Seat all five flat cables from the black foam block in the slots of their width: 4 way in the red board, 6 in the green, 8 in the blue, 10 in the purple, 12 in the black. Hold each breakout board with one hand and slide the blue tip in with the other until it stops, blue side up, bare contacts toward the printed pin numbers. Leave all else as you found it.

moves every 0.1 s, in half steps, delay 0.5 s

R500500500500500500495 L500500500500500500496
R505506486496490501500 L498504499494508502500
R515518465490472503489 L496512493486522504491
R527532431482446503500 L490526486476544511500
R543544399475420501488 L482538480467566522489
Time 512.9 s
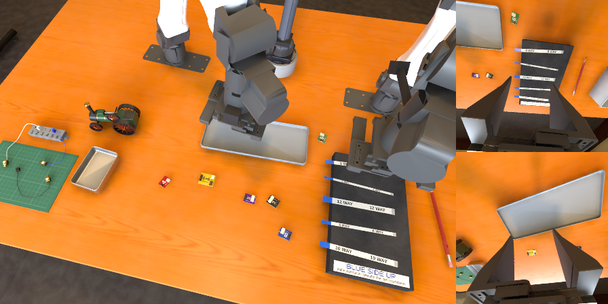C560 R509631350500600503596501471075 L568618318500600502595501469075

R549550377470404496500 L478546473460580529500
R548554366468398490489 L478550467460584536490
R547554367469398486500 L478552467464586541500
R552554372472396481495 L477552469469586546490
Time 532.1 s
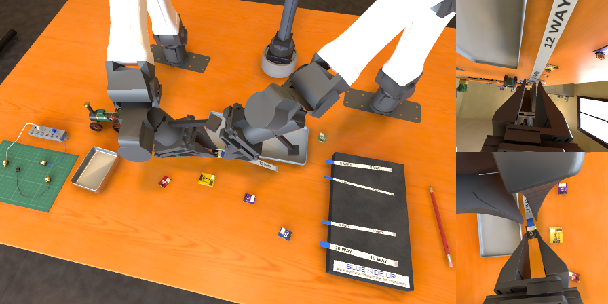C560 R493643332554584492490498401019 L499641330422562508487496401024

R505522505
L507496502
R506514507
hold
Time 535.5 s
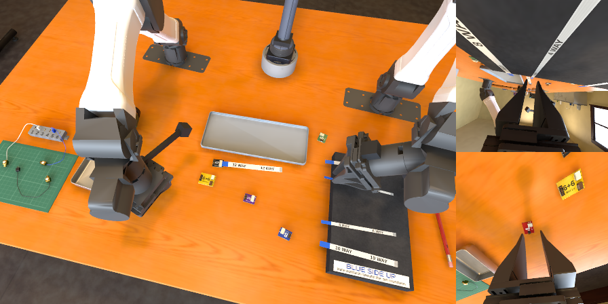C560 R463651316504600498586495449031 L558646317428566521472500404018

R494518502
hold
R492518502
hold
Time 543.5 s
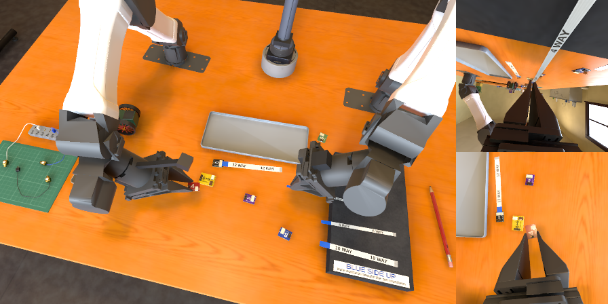C560 R481643308554584495496496400019 L529644310425564518476500403004

L402500475500494500500
L407502480501494498500
L425504485
L444504492501496498500
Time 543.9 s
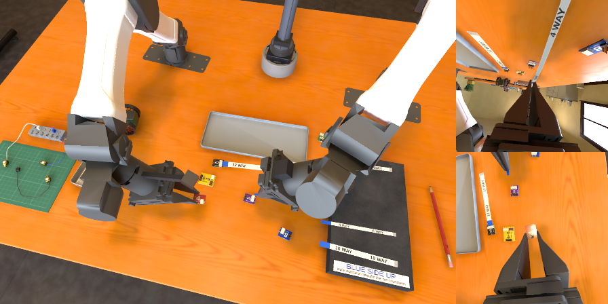C560 R485642305554584492490498401019 L511643305425564515481500402004

L466506499
L480508501
hold
hold
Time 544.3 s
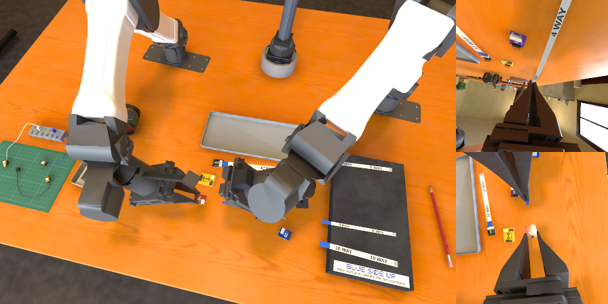C560 R485642305554584492490498401019 L495642301424564513484501401004

L496508501
hold
R506486498
R502490499498500499500 L498498507501500502500
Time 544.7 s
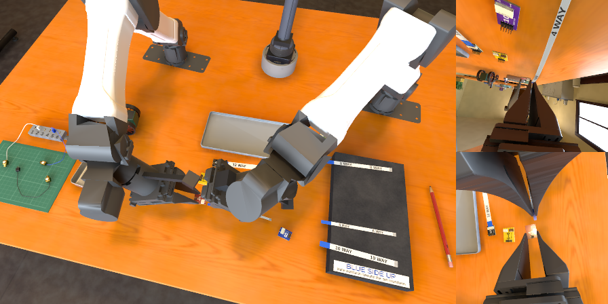C560 R485642305554584492490498401019 L491642301424564512484501401004

R499494498 L497490513502500506500
R502496499500500500500 L498492517502500508500
L497494519504500507500
L489496513504500507500
L483496507
L485496504
hold
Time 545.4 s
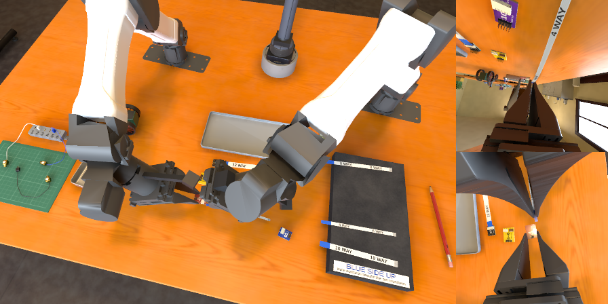C560 R484643305554584492489498401019 L490642301423562512485501401004

L493502506502502501500
hold
hold
L499494511
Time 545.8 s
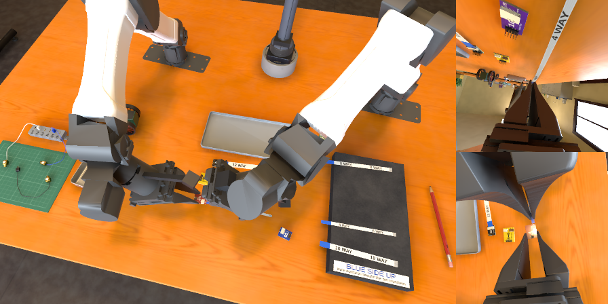C560 R484643305554584493489498401019 L489643302421560513486502401004

L503488512
L504488514
L502492514501504502500
L501506512502504499500
L499514511504502499500
L493510506
L488506501501500502500
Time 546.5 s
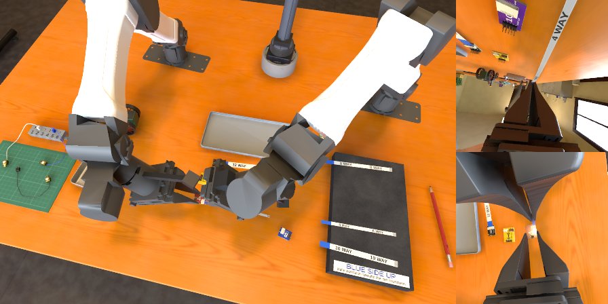C560 R484643305554584493489498401019 L489643303421560513486502401004

L486504502
L486502504499502502500
L487492506499502504500
L488482508497502505500
L488480509
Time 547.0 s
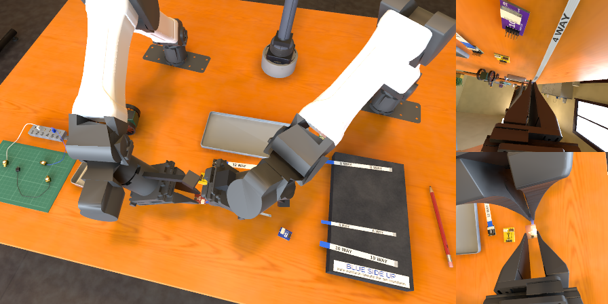C560 R484643305554584493489498401019 L490644303422561513486503401004

L490480509497504505500
L490480509
hold
hold
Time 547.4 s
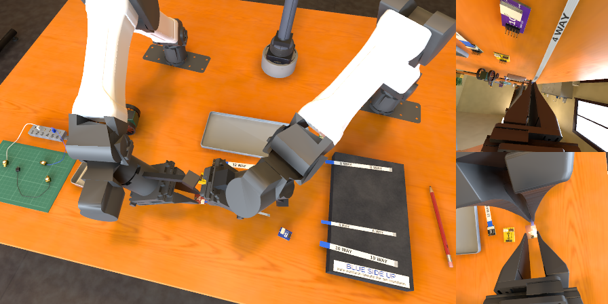C560 R484643305554584493489498401019 L489643303421560513486503401004

R506494498498500499500 L484486509498504507500
R510492499499498496500 L477488506
R515490500498498494500 L469484508497506511500
R523486500497496490500 L461478509495508514500
R531482500497494488500 L455472510494510516500
R540478502496494485500 L447464512493512519500
R547476504495492483500 L442460514494514522500
R553474504495490483500 L436454517492514525500
R560472506497490480500 L432450518491516527500
R564470507496488478500 L429448520489518528500
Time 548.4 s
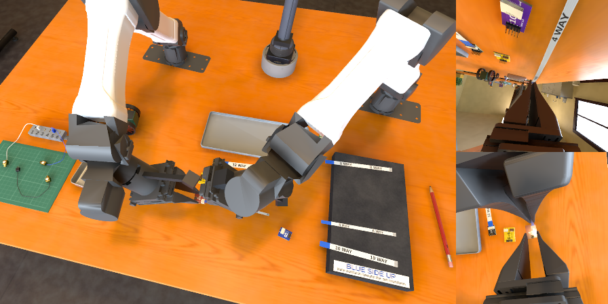C560 R485642305554584493490498401019 L488643304421560513485502401004

R564470507 L429446520
hold
R564470507 L429446520489518530500
hold
hold
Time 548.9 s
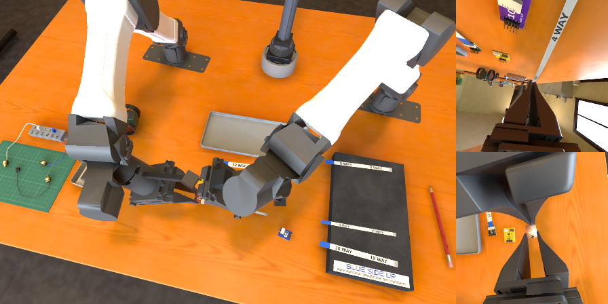C560 R485642305555583493490498401019 L487643304421560513485502401004

R560472506497488480500 L432452518489516528500
R554476506497490482500 L438454517490516525500
R542480503496492486500 L448452514492512523500
R530484502497494490500 L459450511491508519500
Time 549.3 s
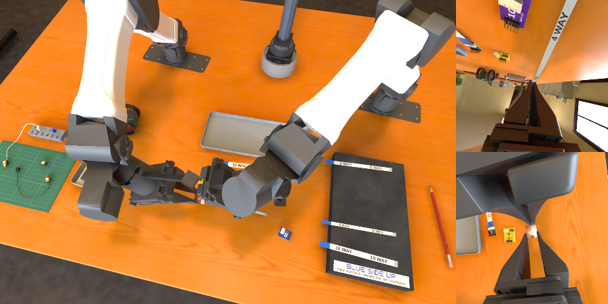C560 R485642305555583493490498401019 L487643304421560514485503401004

R517490502498496494500 L475464509495504512500
R506496500498498499500 L490480509497502505500
R499496498498500501500 L496486507499500502500
R496498499499500502500 L500490506500500500500
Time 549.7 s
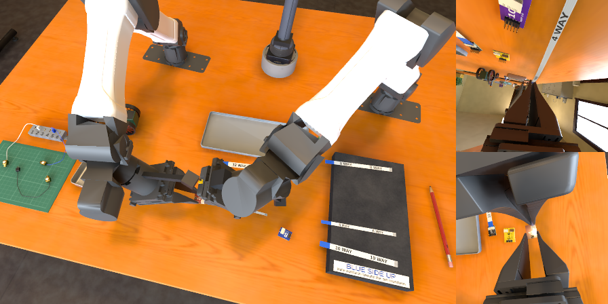C560 R485642305555583493490498401019 L487643303421560513485503401004

R496498499 L502490508
hold
hold
R499498498 L500490508
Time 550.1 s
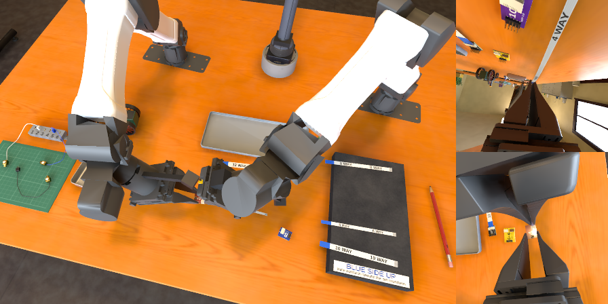C560 R485642305554584493489498401019 L488643303421560513486503401004

R500498500 L498488509498500501512
R499496498
L498488507
hold
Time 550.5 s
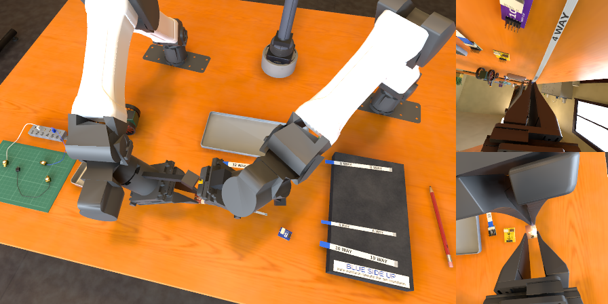C560 R484642305554584493489498401019 L488643303421560513486503401004

L501488504
L510484497499500502500
R500500500 L520478490
R501516502501500502500 L527472493
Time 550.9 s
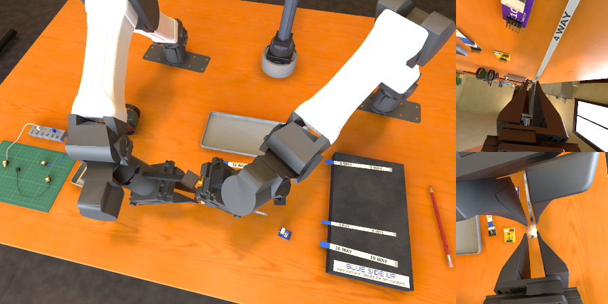C560 R485642305554584493489498401019 L488643304422561513486503401016

R501534504502498501500 L535468491
R503550503 L531470493
R505560503 L524476498501500502500
R505564503 L515482502
R505558505
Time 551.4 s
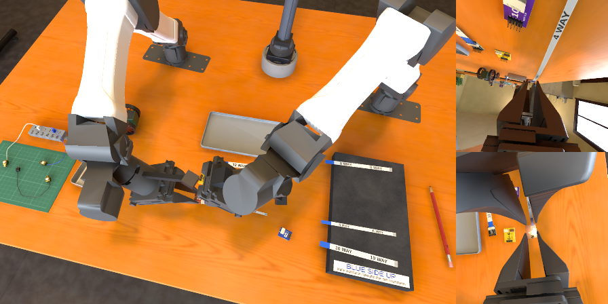C560 R485643305554584492489498401019 L490641303421560513486502401016

R504544505
R504532505
R504526505503500503500
hold
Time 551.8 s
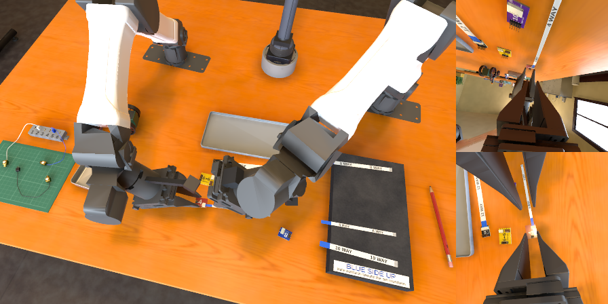C560 R485650305554584492490498401019 L494639301421560512486502401016

hold
hold
R502526508505500505512
hold
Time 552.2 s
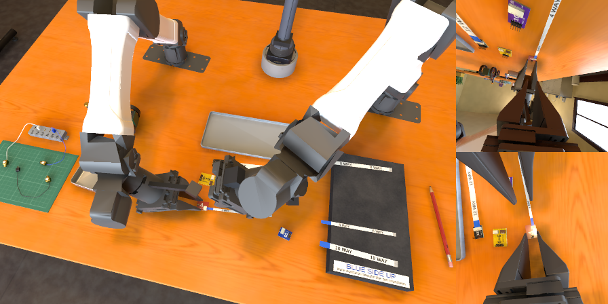C560 R485652304555583492490497401019 L494639301421560512486502401016

hold
hold
R501522502501500504500 L508490506500500500500
R499500496497500505500 L519492518498492494500
R502476493495500505500 L536498534498480486504
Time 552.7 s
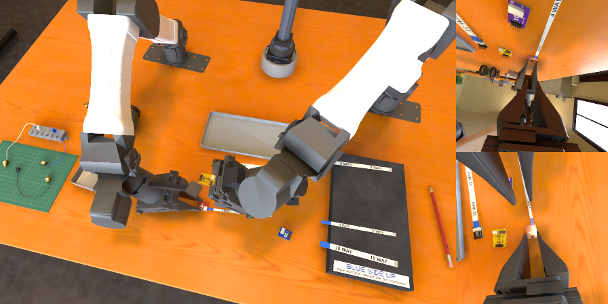C560 R485652305555583493490498401031 L494639301421560512486502401016

R512460497493496504500 L569506554498462471500
R526450505492490502500 L596512571500448461503
R557452526492478502500 L615516579504440453500
R588460549493468504500 L624518580510436452500
R611470563493460506500 L630522583514434453500
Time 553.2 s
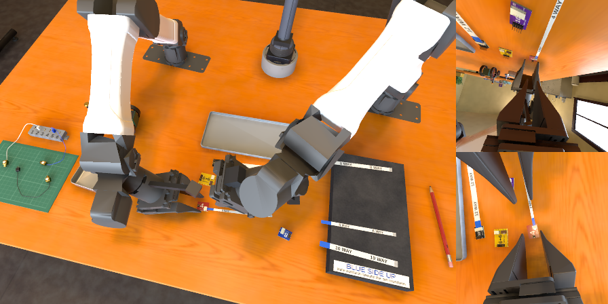C560 R485652305555583493490498401031 L496639303422562510489503401016

R615480572497460505500 L634524588520434453505
R595486559497466505500 L634524588525436454500
R565486540497474505500 L628520587528436457503
R538488525 L628518587533436462500
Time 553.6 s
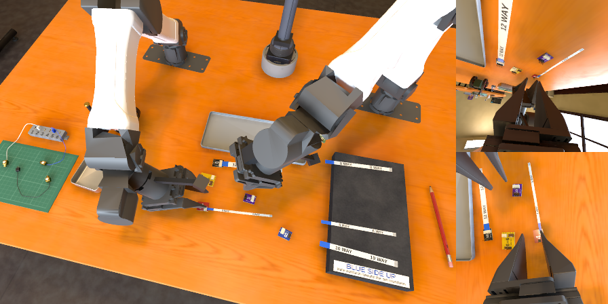C560 R492648308555583497498498400031 L513642315441580489523503403022

L621516585535436468500
L598512571531448475500
L572508553522462483500
L541504530512478492500
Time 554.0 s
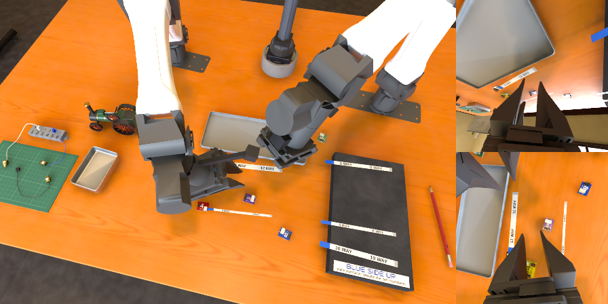C560 R512645319553584507521495402031 L536647331474595484561503421030

L519500516
hold
hold
R498492501498500501500 L504508505504498499500
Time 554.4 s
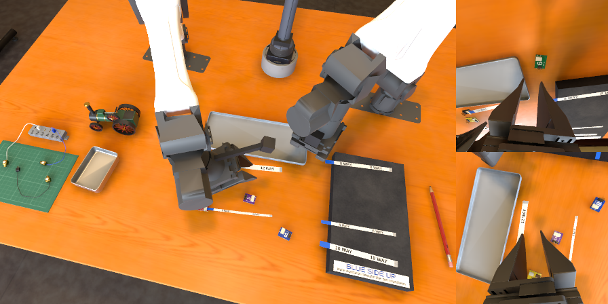C560 R515645321552585510525496403031 L556650345497600498586502449030

R498496501 L502516506
R501496502500500500500 L498524509
L497530511506500498500
L499528511
L499522511
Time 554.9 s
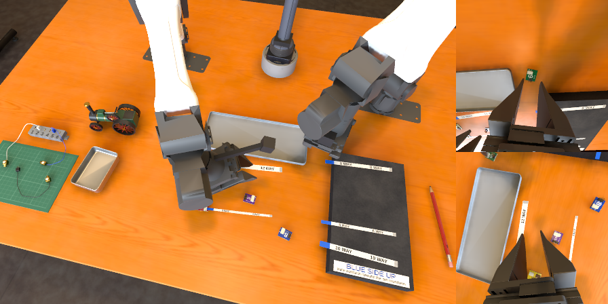C560 R515645321552585510525496403031 L559650347499600501589501454030

L500514508
hold
hold
L500512508502500501493
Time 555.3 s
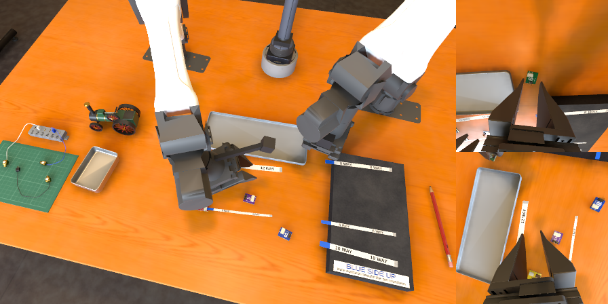C560 R515645321552585510524496403031 L559654348500600503589502454030

hold
L500512508502500499493
L500512508504500499493
L500512508504500499493
hold
L500512508504500499493
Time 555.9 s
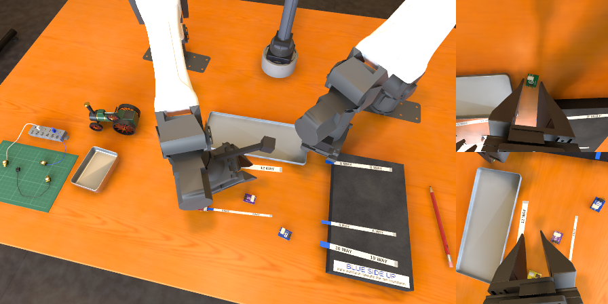C560 R515645321552585510525496403031 L559655348499600503589502454024

hold
hold
L495492505501500502500
L492472500499502504500
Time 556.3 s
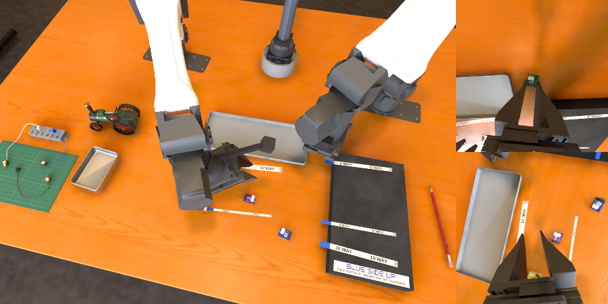C560 R515645321552585510525496403031 L559655348499600503589502454019

L494452491499504504500
L489442476497510505500
L477452454497532503500
L465468431499556502500
L454486407500580500500
L450500393500594500500
L453508397501592502500
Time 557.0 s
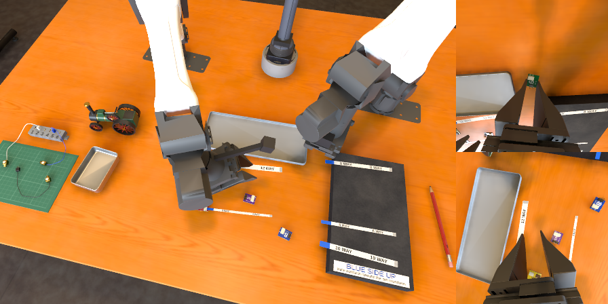C560 R515645321552585510525496403031 L559649347500600503588501452019

L459516412501580502500
L476528444502552499500
L493542473504528499500
L501548489
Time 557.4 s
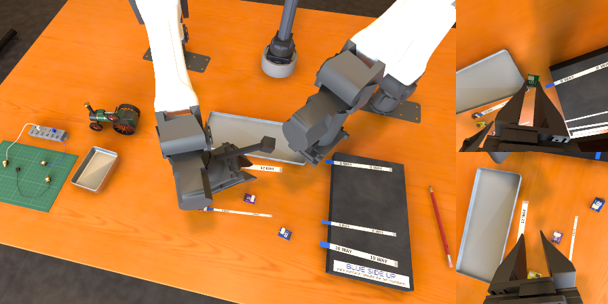C560 R515645321552585510525496403031 L551645332499600502557502418019

R501496502499500498500 L501548496
L502544501
L505534503
hold
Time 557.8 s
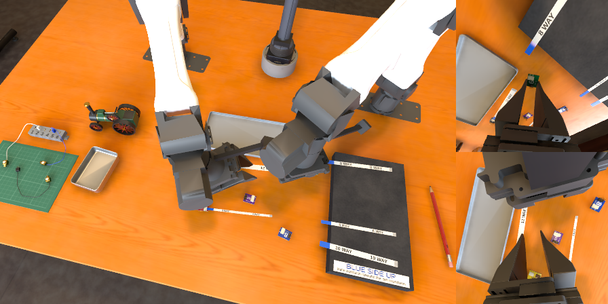C560 R515645321552585510525496403031 L546649320499600503522503403019

L505516505503502497500
hold
hold
L505516505503500497512
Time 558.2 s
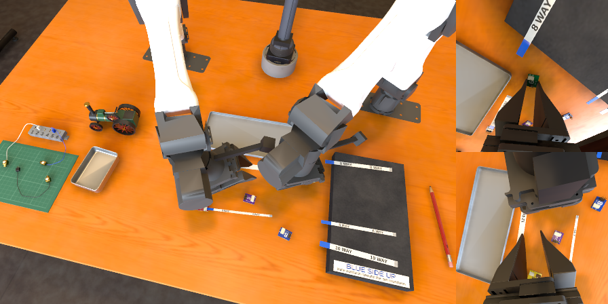C560 R515645321552585510525496403031 L545655319499600502521503402019

L505516505
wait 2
L503506495498502499500
L499484490496502501500
L500470485496502507500
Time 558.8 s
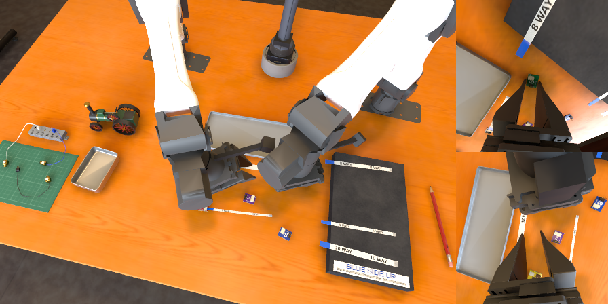C560 R515645321552585510525496403031 L545655320499600504521504402031

L503462481494506514500
R512498499 L506458461490514532495
R531504498 L516460436488524555500
R559510494 L526470414491532573495
R590514496502500501500 L534484404496536584500
R613518496 L530488407500538583497
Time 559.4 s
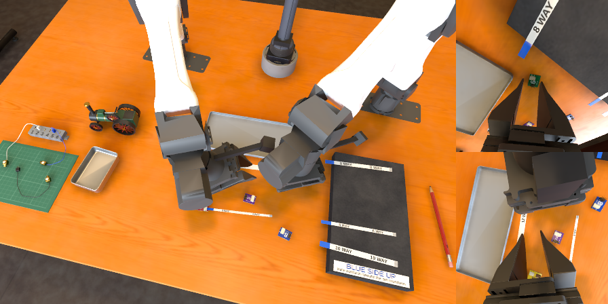C560 R515645321552585510525496403031 L546652319496600503520504402031

R623522495 L524482415501534579500
R611522497 L511484435502524560500
R584518496 L503492458504512536500
R555514495 L495498481502506516500
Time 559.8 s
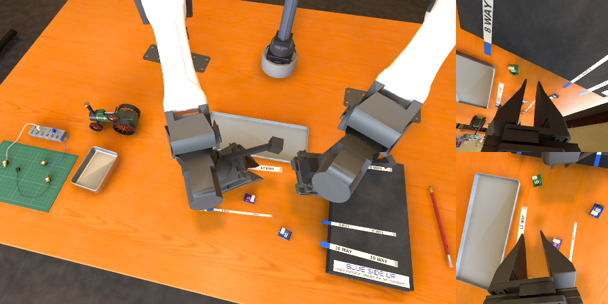C560 R523646321552585510524496403031 L549647304457590503500503400021

R531510498
L498502494
R505510496
hold
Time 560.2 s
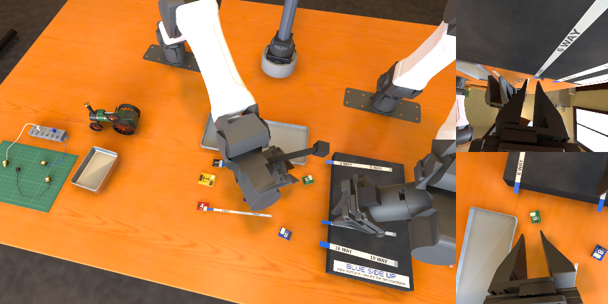C560 R543648321552585511525497403031 L553645292427567513483500402018

R503512497 L494504502503502503500
R504516501502500499500 L490512509505502503500
R504520501 L489518511504502501500
R504524501501502498500 L487524514504502501500
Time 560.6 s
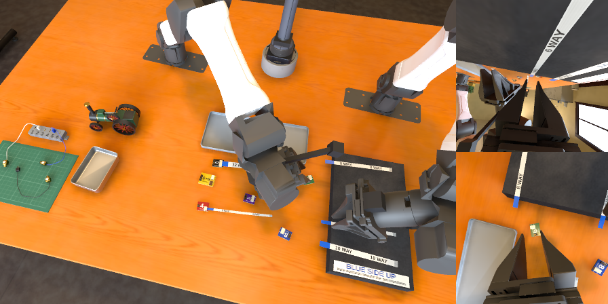C560 R546648321552584511525497403031 L552645292426566514482500402018

R506528498 L487526514
R507534502 L491524513
R505532503 L492518510504502501500
R504530505
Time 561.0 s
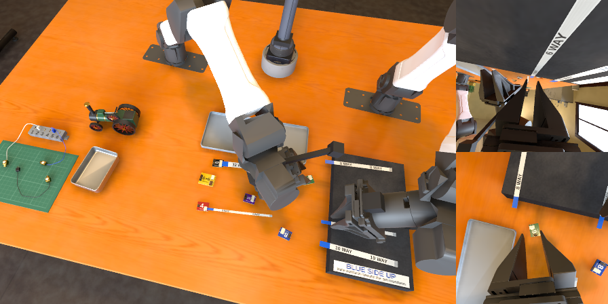C560 R547648321553584511525497403031 L551646292426566514481500402018

R504526505
R502526506504500499500
hold
hold
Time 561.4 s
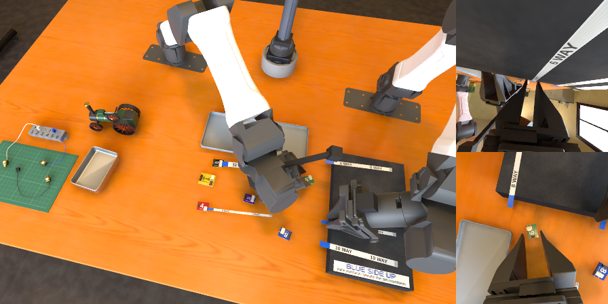C560 R547651320554584510524495403031 L550648293426566515481501402018

R504528507502500501493 L497504503502500501493
L498498501501500502500
R502528506503500503493 L496498501500500500496
hold
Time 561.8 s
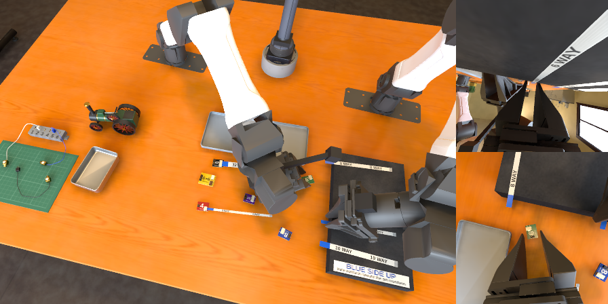C560 R547651320555583510524495403031 L550648293426566515481501402018

R502528506501500504493 L498498501501500502497
hold
R502528508504500505493
L496498501498502501500
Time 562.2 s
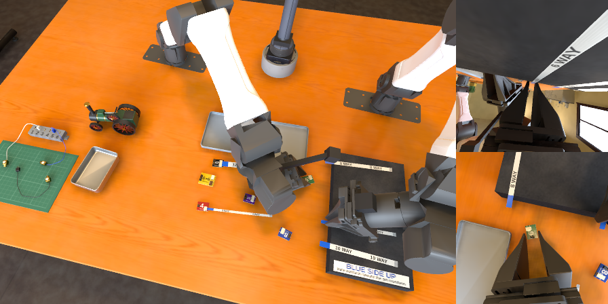C560 R547651320556583510524495403019 L550648293426566515481501402006

hold
hold
R501498502499500504500
R501470496495500504500 L498498501
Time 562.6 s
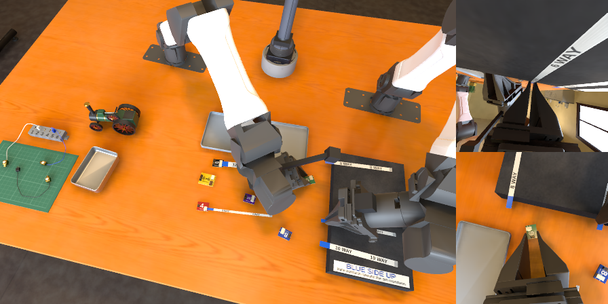C560 R548651320556582509524495403019 L550648293426566515481501402006

R491454488494502502500 L497492505498500501500
R477444477494504502500 L494484510498496501500
R457452464496506501500 L488478524499490502500
R435464445498510501500 L481474538499482502500
R422474434498512501500 L474476551497476503500
R424486436501512502500 L472480555496470501500
R449502456503508503500 L470484558498470501500
R478514479507506502500 L471488552499472502500
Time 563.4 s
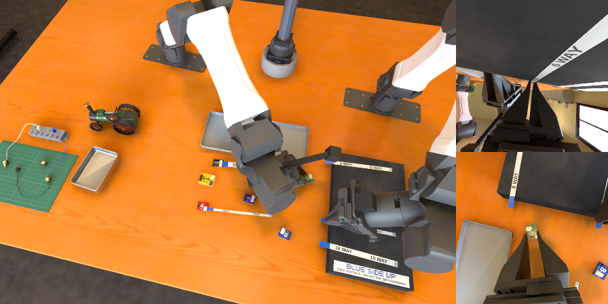C560 R545648319555583510523497403019 L550647294426565514483502402006

R500516494505502503500 L475492536499478502500
R515512500502500501500 L479496522498486501500
R516506500 L483496507
L485498498
